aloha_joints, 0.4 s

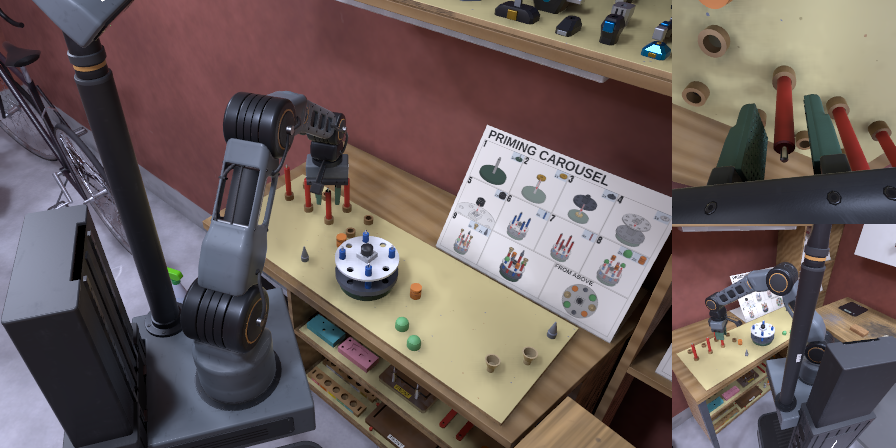R joints -55 31 95 0 55 -18, 336 399 90, 0 0 -100, -96 29 0, 32. Torso joints 531. Base. Camera 79 -675 922, 19 74 -64, 97 -26 -2
[-0.965, 0.541, 1.653, -0.001, 0.953, -0.310, 0.34, 0.531, 0.000, 0.000, 0.000]

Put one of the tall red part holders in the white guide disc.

[-0.965, 0.540, 1.652, -0.001, 0.955, -0.310, 0.00, 0.531, 0.000, 0.000, 0.000]
